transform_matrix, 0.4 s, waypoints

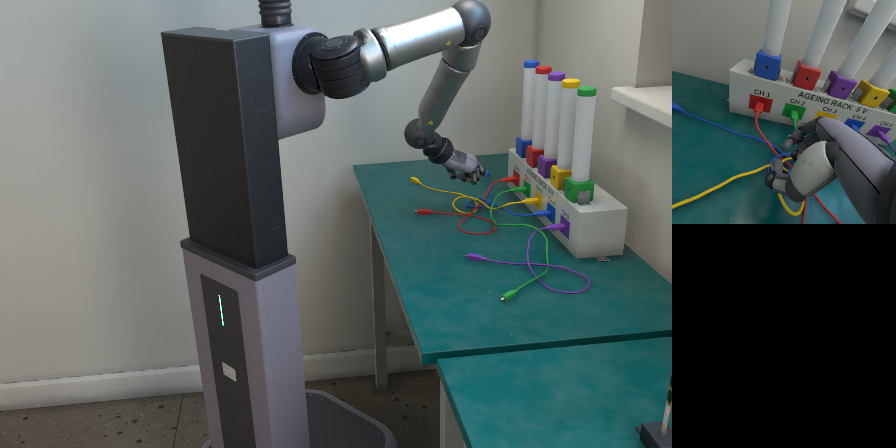R 479 -165 69, 46 25 -85, 48 -88 1, 7, tips 15 25 91, 15 54 91, 6 37 62, -8 34 56. Base. Camera -905 -1135 653, 64 67 -38, 70 -71 -5
matrix: 0.746 0.480 0.462 0.479 0.411 -0.877 0.247 -0.165 0.524 0.006 -0.852 0.069; gripper: 0.007; thumb: 0.015 0.025 0.091; index: 0.015 0.054 0.091; middle: 0.006 0.037 0.062; ring: -0.008 0.034 0.056
base: 0.000 0.000 0.000

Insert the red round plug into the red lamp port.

matrix: 0.418 0.871 0.258 0.455 0.745 -0.491 0.452 -0.161 0.520 0.003 -0.854 0.069; gripper: 0.008; thumb: 0.015 0.026 0.090; index: 0.015 0.054 0.092; ring: -0.008 0.034 0.055
base: 0.000 -0.001 0.000
